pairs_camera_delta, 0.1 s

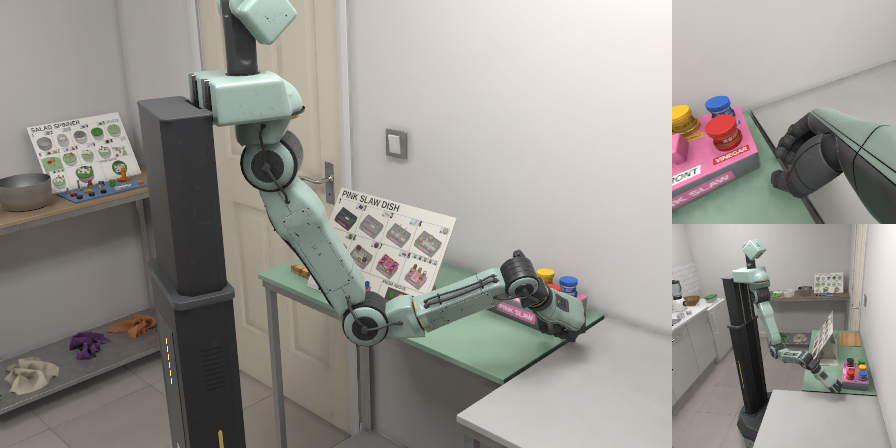R 516 247 1799, 1 60 80, 99 9 -8, 21, tips 19 36 149, 31 76 150, 8 76 150, -13 48 79. Base. Camera 891, -4 -94 -33

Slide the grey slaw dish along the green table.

position x=+17 y=+0 z=+4 rotation rx=-1.4 ry=-6.3 rz=-6.2 thumb thumb_x=+0 thumb_y=+0 thumb_z=+0 index index_x=+0 index_y=+0 index_z=+0 middle middle_x=+0 middle_y=+0 middle_z=+0 ring ring_x=+0 ring_y=+0 ring_z=+0 | base forward=+0 left=+0 turn_left=+0.0
